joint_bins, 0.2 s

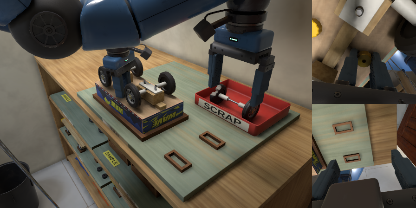R joints 15 25 82 0 -107 -17, 564 -346 1016, 0 0 -100, 4 -100 0, 94. L joints -29 16 74 0 -90 145, 477 -4 896, 0 0 -100, -90 -44 0, 25. Torso joints 831. Base. Camera 190 -615 1248, 48 71 -52, 82 -57 -3

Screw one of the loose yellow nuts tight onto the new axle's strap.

128 128 128 128 128 128 255 128 126 141 128 116 128 51 128 128 128 128
